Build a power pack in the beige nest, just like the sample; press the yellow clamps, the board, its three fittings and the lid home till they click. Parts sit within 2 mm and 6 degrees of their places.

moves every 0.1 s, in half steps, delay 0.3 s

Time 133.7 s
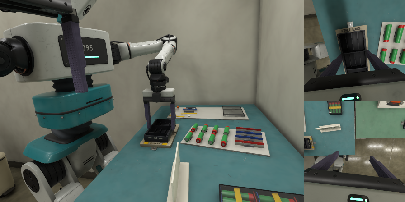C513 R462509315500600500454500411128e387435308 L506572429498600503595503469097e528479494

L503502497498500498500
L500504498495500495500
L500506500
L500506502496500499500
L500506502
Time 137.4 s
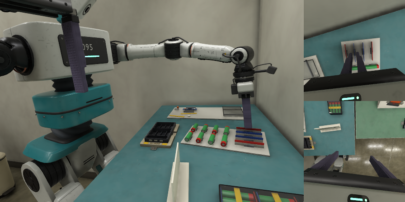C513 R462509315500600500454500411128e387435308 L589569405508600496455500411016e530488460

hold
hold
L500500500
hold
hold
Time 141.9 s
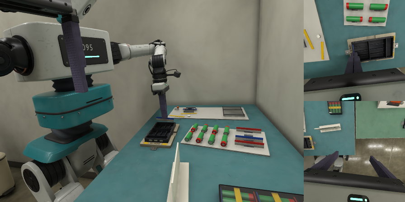C513 R462509315500600500454500411128e387435308 L512567449503600499469500405001e514481522

L502516500
L502514500
L502508500
L500502502
L502500502
L504500501
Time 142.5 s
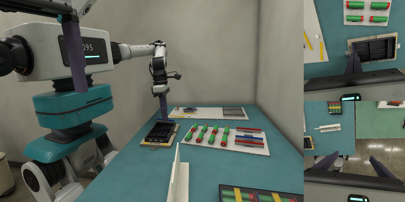C513 R462509315500600500454500411128e387435308 L513570449503600499469500405001e515482522

L506500499
L504502499498500498500
L500506500499500496500
L500506500497500493500e498498500
L500502500497500493500
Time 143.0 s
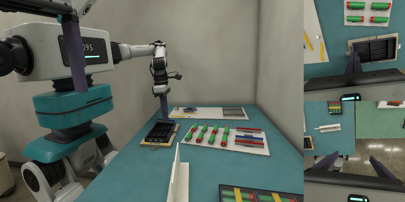C513 R462509315500600500454500411128e387435308 L513570449503600499469500405001e514482522

L500500500497500493500
L498500500499500494500
L498506500
L500510500
L500508500
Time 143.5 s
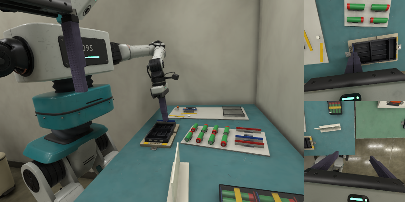C513 R462509315500600500454500411128e387435308 L513571449509600497469500405001e514482523

L498504500
hold
hold
hold
L500500500498500500513
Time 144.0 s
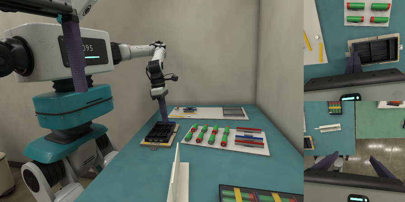C513 R462509315500600500454500411128e387435308 L513573449510599497469500405001e514483522

hold
hold
hold
hold
hold
L500494500
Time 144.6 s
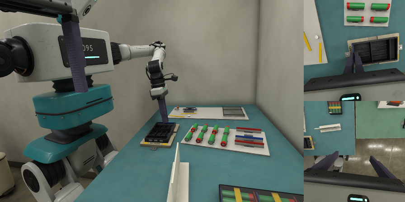C513 R462509315500600500454500411128e387435308 L513573449510599496469500405014e514483523

L500480500
L515468487
L538462465500502500500
L561464444502504500500
L580474425502506500500
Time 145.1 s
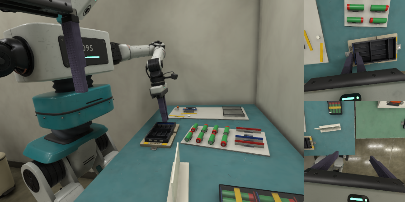C513 R462509315500600500454500411128e387435308 L513570449510599496469499405014e513482524

L588484417500506500503e545474416
L590490413498506500500e539480414
L592494414498506498500
L592500414498506498500
L594502414498508500500
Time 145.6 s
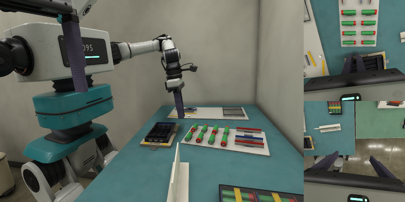C513 R462509315500600500454500411128e387435308 L533562431509600497465500406014e523476508

L594504414498508500500
L594508414498506498500
L594514414499506496500
L587520420499506496500
L574522432498506498500
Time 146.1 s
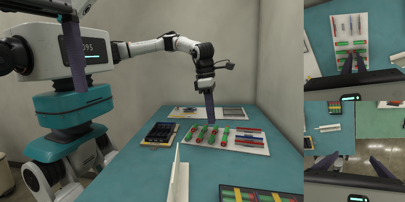C513 R462509315500600500454500411128e387435308 L558562407508600496459499409017e531477483

L558524451500506498500
L539524470501504496500
L522520484499504496500
L511512494
L506508499
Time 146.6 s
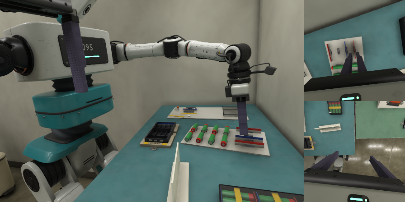C513 R462509315500600500454500411128e387435308 L577568389508600495454499411017e529486453

hold
hold
hold
L502510500
L500518500
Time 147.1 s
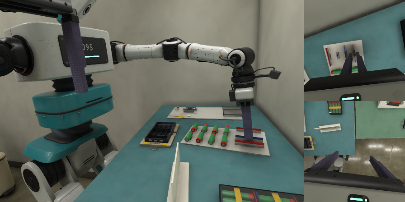C513 R462509315500600500454500411128e387435308 L579570387509599495452500412017e527489449

L498520500
L500518500
L502512500
L502506500500498500483
L500502500
hold
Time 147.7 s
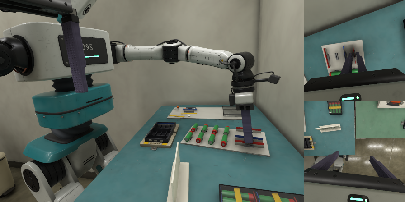C513 R462509315500600500454500411128e387435308 L579574387509599495452500412017e527491448

hold
L500496500
L500474500
L495452503
L474446517
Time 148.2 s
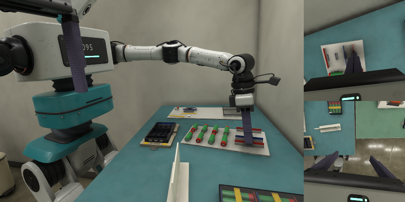C513 R462509315500600500454500411128e387435308 L579575387509599495453500412001e527492448

Re500500498 L448454534502498500500e521450574
L428468550502494502500e518454588
L412478557501494504500e511462590
L405486561501494504500
L400490564503494505500
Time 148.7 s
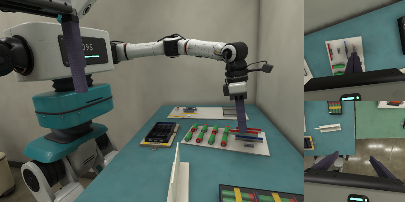C513 R462509315500600500454500411128e387435308 L574564391510599495454500411001e530483458

L398494566503494505500
L396498566503494505500
L396502566503494507500
L397506568503494507500e487492561
L398508566501492504500e485496558
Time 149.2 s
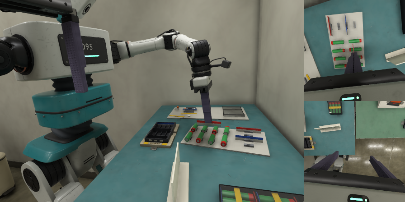C513 R462509315500600500454500411128e387435308 L548560407509600496459500409001e531475482

L398512564501492504500e486504548
L410518558503494505500e489506541
L424522549503494505500
L445522535503494505500
L467522521501496504500
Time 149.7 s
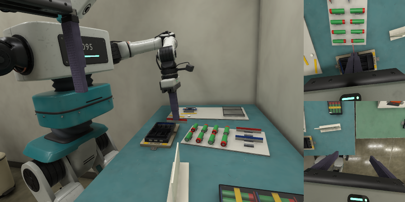C513 R462509315500600500454500411128e387435308 L520561425507600497465500406001e527475498

L483516511
L493510505502498502500
hold
L500502500
hold
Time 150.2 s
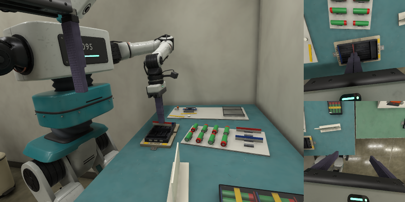C513 R462509315500600500454500411128e387435308 L508567433504600498468500405001e525478503

hold
hold
L500508498
L500516498
L500514500
L500506500
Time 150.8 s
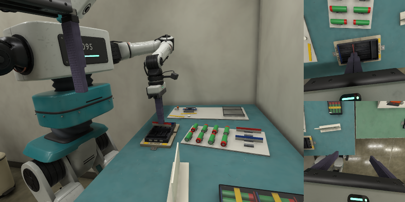C513 R462509315500600500454500411128e387435308 L507568433503600499469500405001e526478503

L500502498
L501502496
L503500495
L505500497
L504502499498500498500
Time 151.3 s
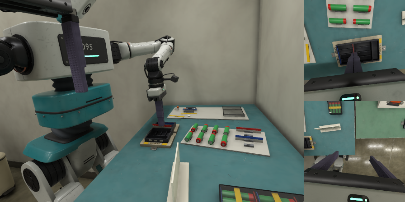C513 R462509315500600500454500411128e387435308 L507570433503600499469500405001e526479502

L502506498497500495500
L502506500497500493500
L502502500497500493500
L500500500497500493500
L500502500497500493500
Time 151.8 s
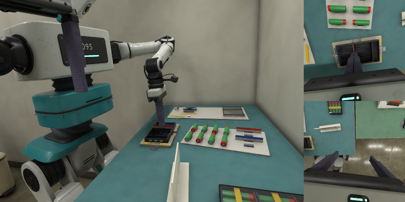C513 R462509315500600500454500411128e387435308 L508571432505600498469500405001e526480502

L500506500
L502508500500500498500
L502508500
L502506500
hold
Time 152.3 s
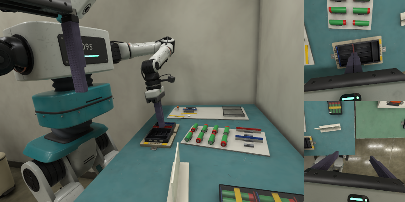C513 R462509315500600500454500411128e387435308 L508572432510599496469500405001e526481502

hold
hold
L500500500500500500513
hold
hold
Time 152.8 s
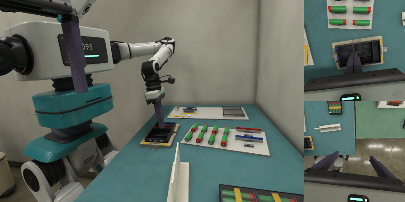C513 R462509315500600500454500411128e387435308 L508573433510599497469500405001e526481501

hold
hold
hold
L500494500
L500480500
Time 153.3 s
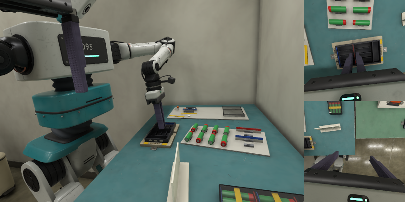C513 R462509315500600500454500411128e387435308 L508573433510599497469500405014e526481501

L512468501500488500500
L536462502502466502500e494476511
L563470501501444504500e494480511
L584482502501426506500e495492513
L594496502498416508517e497500503
L596508502499412506500
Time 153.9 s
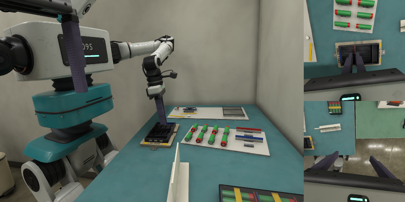C513 R462509315500600500454500411128e387435308 L511567433510599498480500402014e525478503

L590514501497412505500
L576520500495414503500
L555524500496424501500
L533524499498442502500
L516518499498462502500
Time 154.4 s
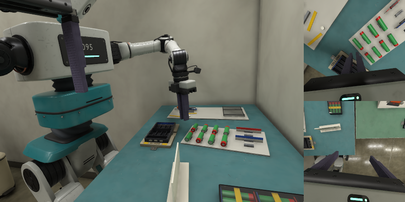C513 R462509315500600500454500411128e387435308 L536566433502600502555500417014e525478504

L506510499498480500500
L500506498
hold
L500502500
hold
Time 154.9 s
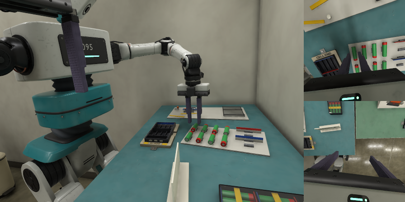C513 R462509315500600500454500411128e387435308 L544571433500600500588500453031e526481503

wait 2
L500508498
L500518498
L498520500e504504493
Re500498502 L498518500e501500494
L500512500
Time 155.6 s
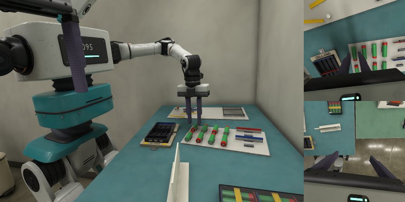C513 R462509315500600500454500411128e387435308 L544572433500600500588500453031e526482502

L502506500
hold
hold
hold
L500500500500500500481
